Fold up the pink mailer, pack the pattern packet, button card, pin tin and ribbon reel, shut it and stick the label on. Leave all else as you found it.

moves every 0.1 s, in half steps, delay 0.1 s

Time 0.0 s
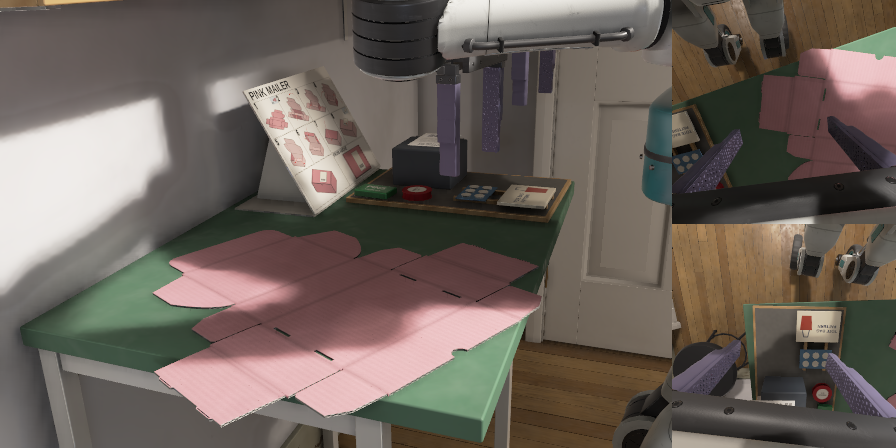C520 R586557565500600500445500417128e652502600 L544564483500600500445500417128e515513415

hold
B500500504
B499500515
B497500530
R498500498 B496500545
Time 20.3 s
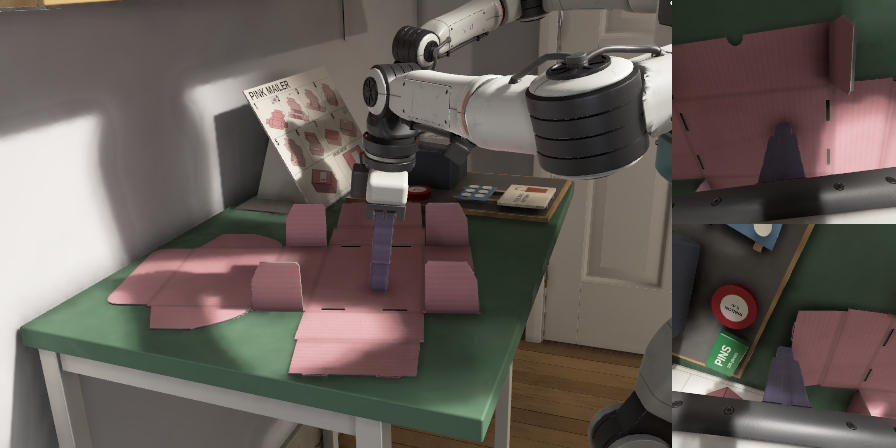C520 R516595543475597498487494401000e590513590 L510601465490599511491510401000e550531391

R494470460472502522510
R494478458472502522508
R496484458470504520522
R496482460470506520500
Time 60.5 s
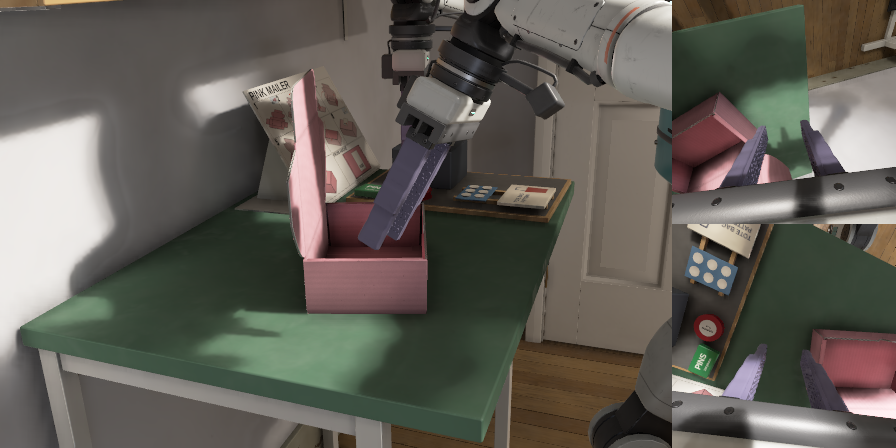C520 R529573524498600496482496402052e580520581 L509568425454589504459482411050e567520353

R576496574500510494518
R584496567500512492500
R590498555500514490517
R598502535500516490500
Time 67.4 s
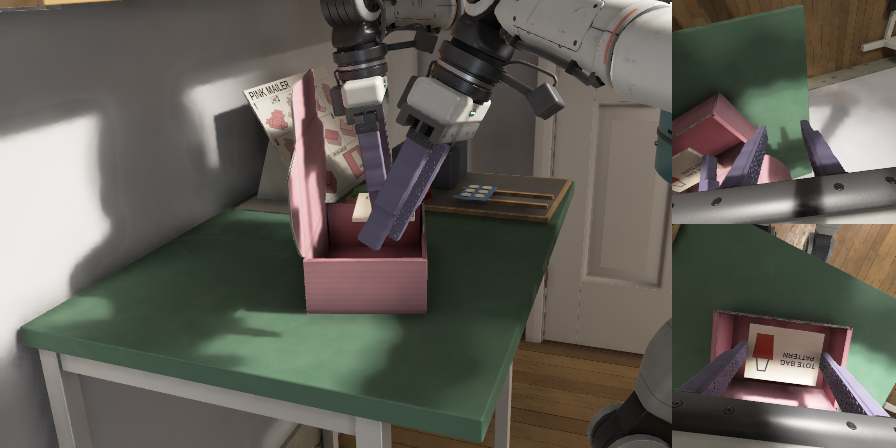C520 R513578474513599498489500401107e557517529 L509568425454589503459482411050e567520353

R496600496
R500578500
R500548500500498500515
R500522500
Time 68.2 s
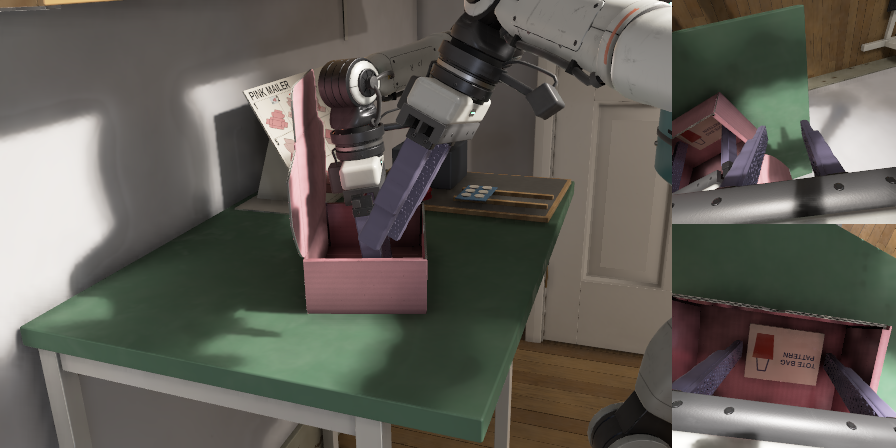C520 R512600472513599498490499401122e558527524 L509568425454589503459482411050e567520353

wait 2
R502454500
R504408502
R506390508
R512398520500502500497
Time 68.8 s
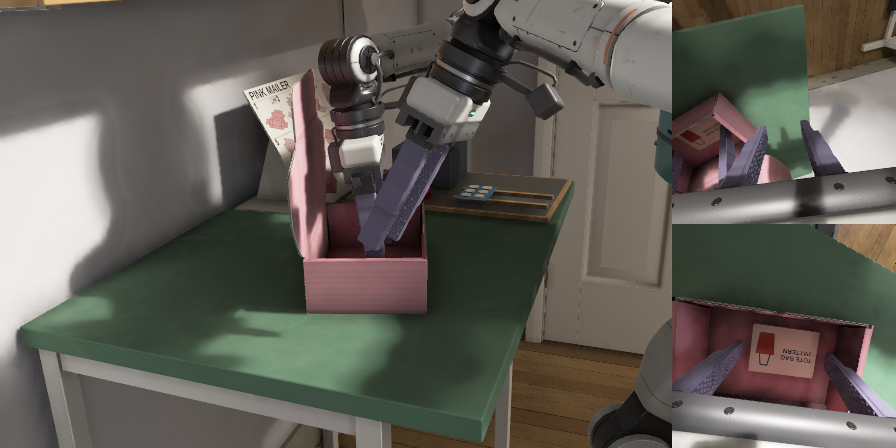C520 R512590472512599497489499401122e557523526 L509568425454589504459482411050e567520353

R522426550500504500497
R531458580500506500500
R535482598500508500500
R537492604502508500497
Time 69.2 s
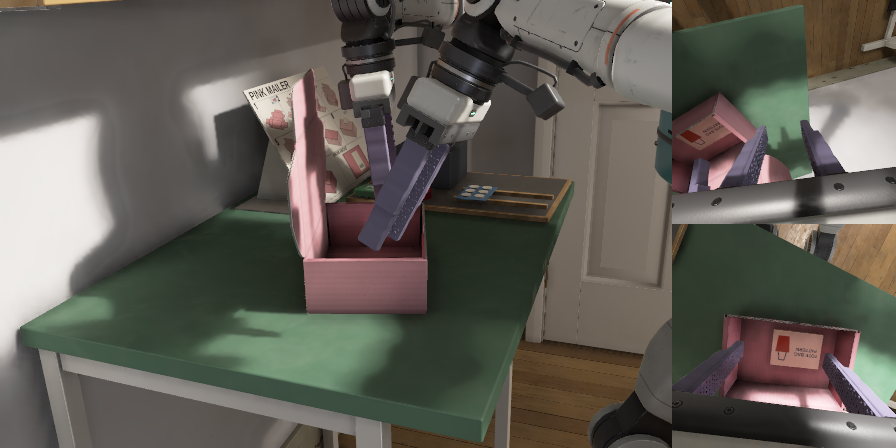C520 R516574482511599497487499401119e558516540 L509568425454589504459482411050e567520353

R537498604502506500500
R537500604500506500500
R537500606500508500500
R537498606502508500496
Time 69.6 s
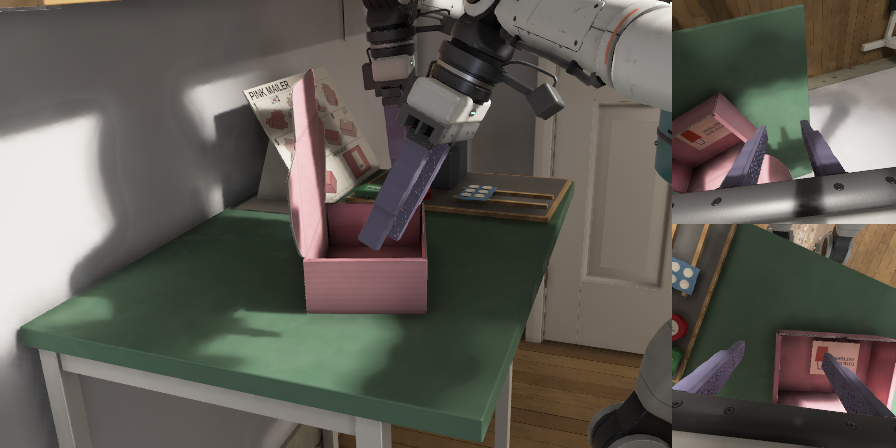C520 R524572504508600497482498402116e566517563 L509568425454589504459482411050e567520353

R537498604502506500500
R539498602500506500500
R539498602500508500500
R543500600502508500496
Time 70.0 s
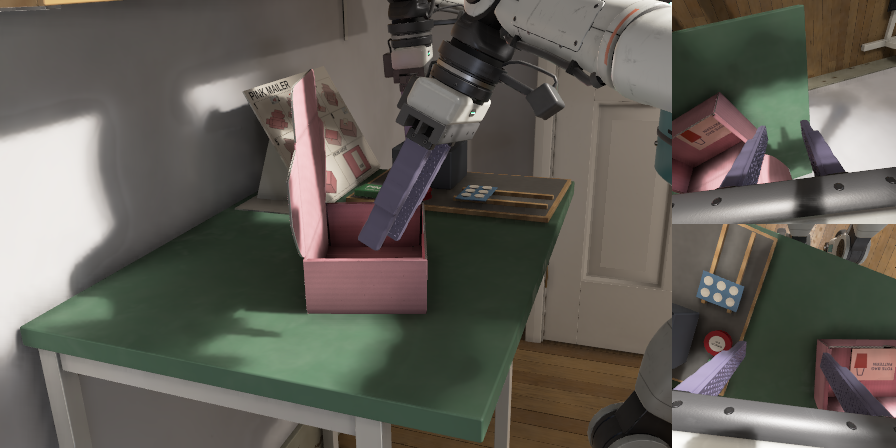C520 R533572527507600496476498403112e581517582 L509568425454589504459482411050e567520353

R557500590504512502500
R572502576504518504497
R586512559504524506500
R588524543502524508500
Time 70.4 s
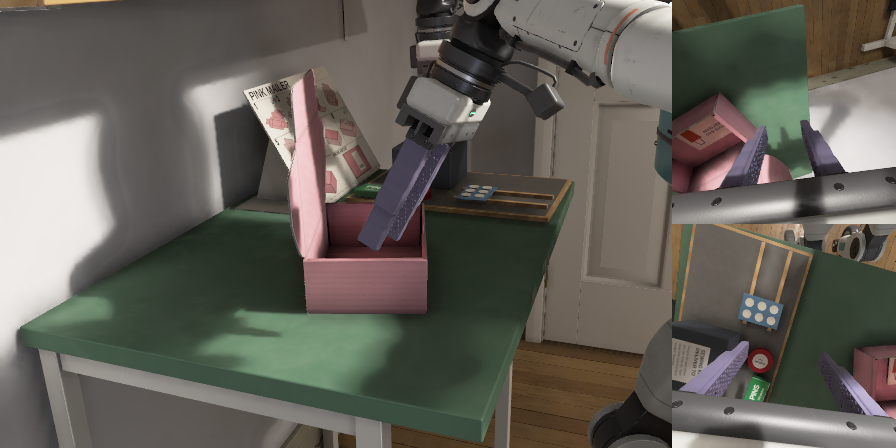C520 R545572547504600498467499406105e600516595 L509568425454589504459482411050e567520353

R566550528502516504500
R536568514500508500500
R514558506
R506536502
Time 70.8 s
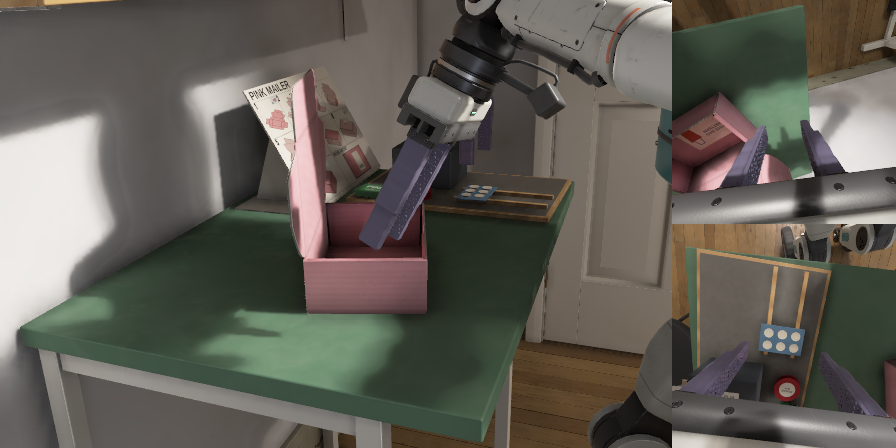C520 R559582553499600498455498411105e618516601 L509568425454589504459482411050e567520353

hold
R500504500
hold
hold
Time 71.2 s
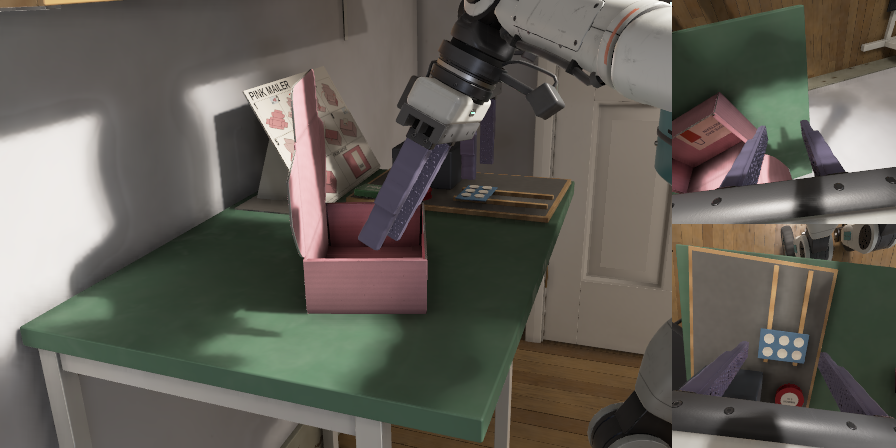C520 R560586554500600498455498411105e619517602 L509568425454589503459482411050e567520353

R500530500
R500556500
R500552500
R500532500
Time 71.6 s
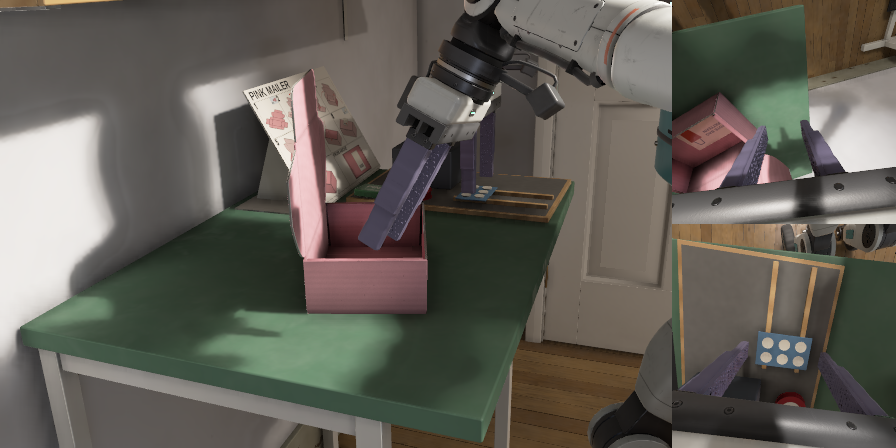C520 R560594554500600498455499411105e618518601 L509568425454589503459482411050e567520353

R500514500
hold
hold
R500500500502500500460
R500500500502500500460
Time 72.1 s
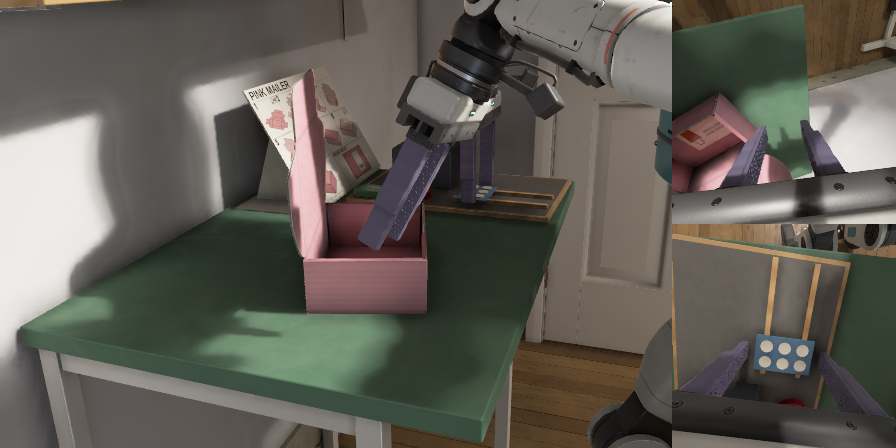C520 R560597554500600498455498411105e618519601 L509568425454589503459482411050e567520353

R500500498500500500460
hold
R500500500500500500460
R500500502500500500490
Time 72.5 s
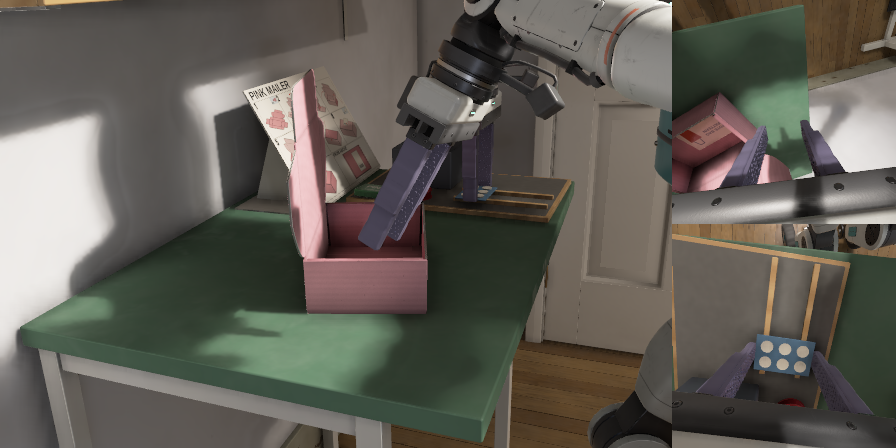C520 R560597553500600499455499411084e618520601 L509568425454589503459482411050e567520353

R500498500500500500490
R500484500500500500490
R498468500
R498456500
R500454500
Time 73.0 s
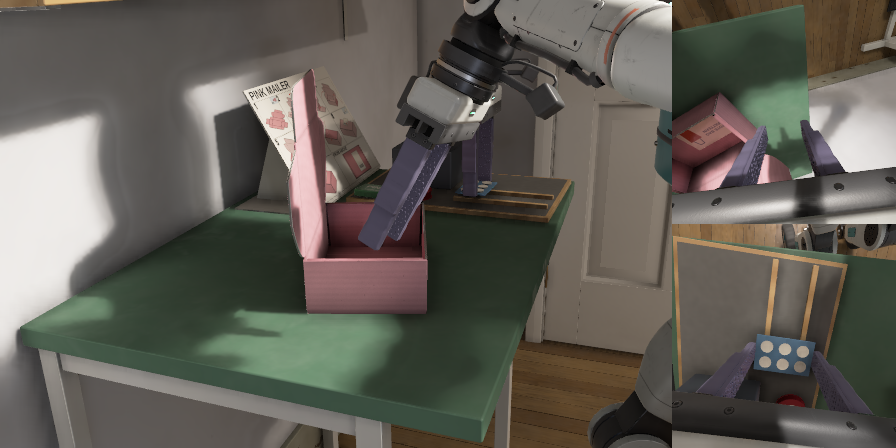C520 R560593553500600499455499411084e618519601 L509568425454589503459482411050e567520353

R502468500
hold
hold
hold
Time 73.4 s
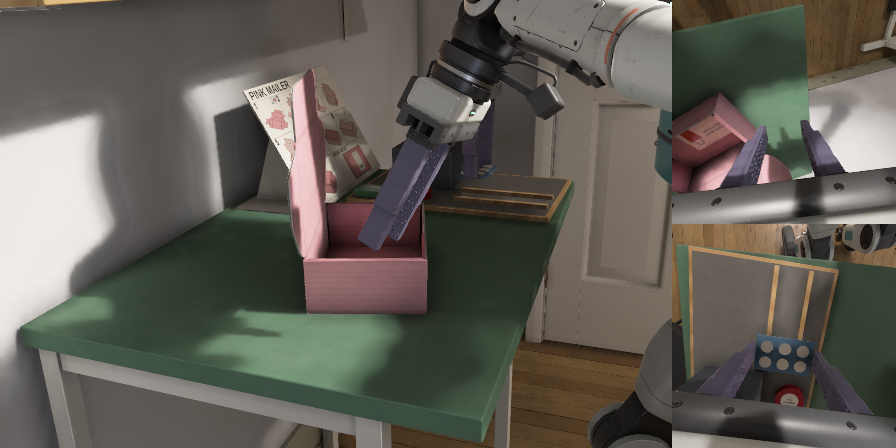C520 R560587553500600499455499410084e619517601 L509568425454589503459482411050e567520353

R496454498
R486414496500498500500
R458422484500490500500e446488486
R428454468500482498500e416498475
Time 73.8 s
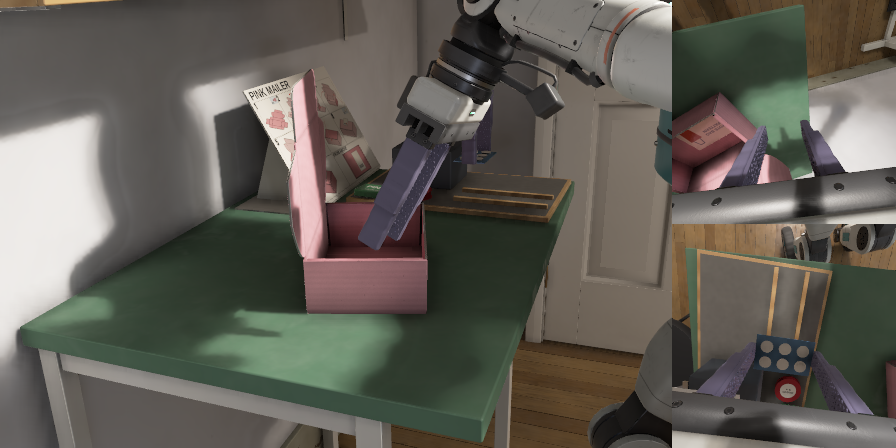C520 R559578553499600499456499410084e617516601 L509568425454589503459482411050e567520353

R410480453500476500500e396506459
R410496441500476502500e402512453
R428502426500484502500e406508445
R447504410500490502500
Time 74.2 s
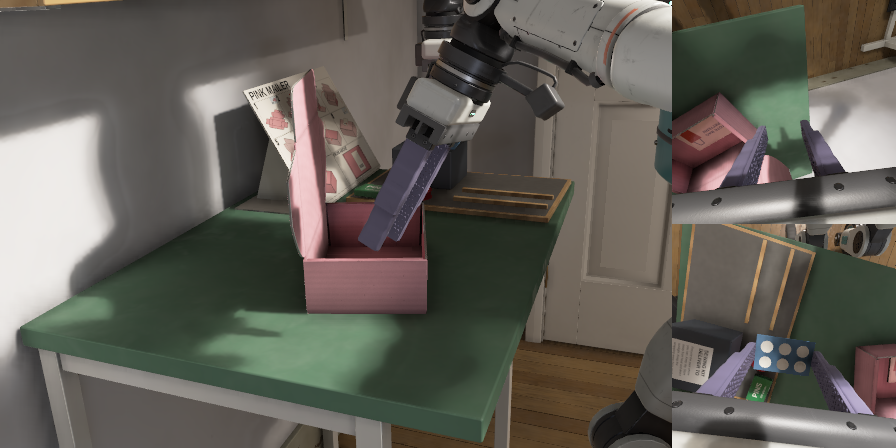C520 R541571544501600499471499404084e597517593 L509568425454589503459482411050e567520353

R457504400500492502500
R461504398500492502500
R463504398500492502500
R463502398498494502500
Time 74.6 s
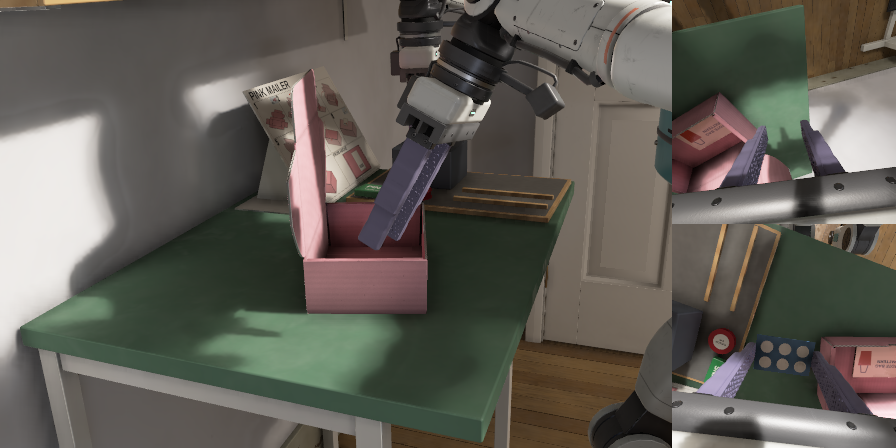C520 R531572523501600499477500403084e579518580 L509568425454589503459482411050e567520353

R463502398498494502500
R463504398500492502500
R461504398500492502500
R461504396498494502500
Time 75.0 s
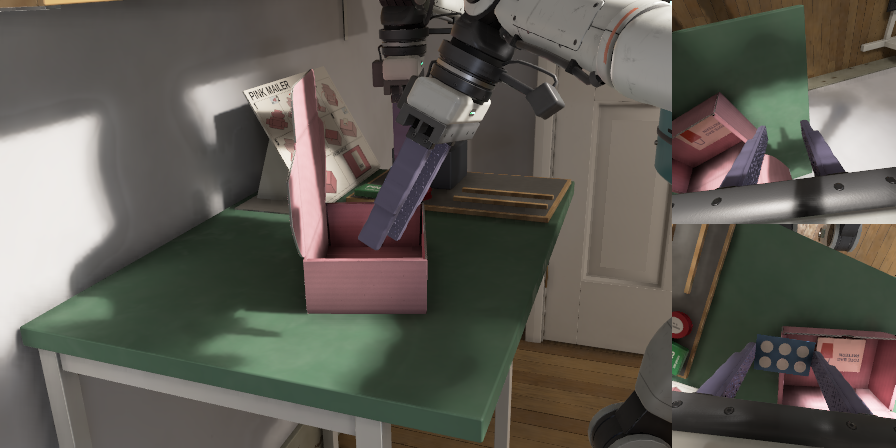C520 R523573501501600499482500402084e565518561 L509568425454589503459482411050e567520353

R463504398498494502500
R465512402500492502500
R470540422500494502500
R480574448498496502500
